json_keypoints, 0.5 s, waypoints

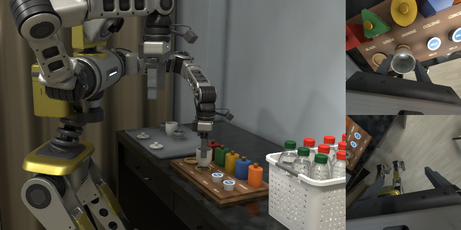R 304 -265 391, 0 0 -100, 0 -100 0, 110. L 402 159 95, 0 0 -100, 0 -100 0, 57. Base. Camera 485 -1259 576, -14 96 -24, 99 14 2
{"right": {"points": [303.7, -265.1, 511.4, 303.9, -199.9, 391.5, 303.8, -329.9, 391.3]}, "left": {"points": [401.9, 159.0, 214.8, 402.1, 120.9, 94.8, 401.9, 197.7, 94.9]}, "base": [0.0, 0.0, 0.000]}

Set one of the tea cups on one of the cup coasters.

{"right": {"points": [303.6, -265.0, 511.4, 303.7, -199.9, 391.5, 303.6, -329.9, 391.4]}, "left": {"points": [401.4, 160.5, 206.9, 401.6, 124.8, 86.8, 401.5, 196.9, 87.0]}, "base": [-0.1, 0.0, 0.000]}
